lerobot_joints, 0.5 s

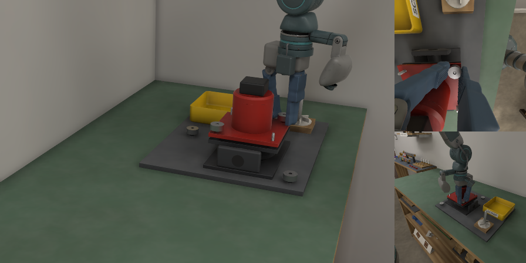R joints -4 35 112 1 33 -85, 533 38 86, -1 1 -100, -100 3 1, 24. Torso joints 256. Camera 40 1086 488, 53 -77 -36, -82 -58 4
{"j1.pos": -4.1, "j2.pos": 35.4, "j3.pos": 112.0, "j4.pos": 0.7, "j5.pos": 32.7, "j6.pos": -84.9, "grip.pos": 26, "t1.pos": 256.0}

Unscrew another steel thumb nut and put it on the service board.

{"j1.pos": -4.4, "j2.pos": 35.0, "j3.pos": 112.8, "j4.pos": 0.3, "j5.pos": 32.2, "j6.pos": -71.9, "grip.pos": 38, "t1.pos": 256.0}
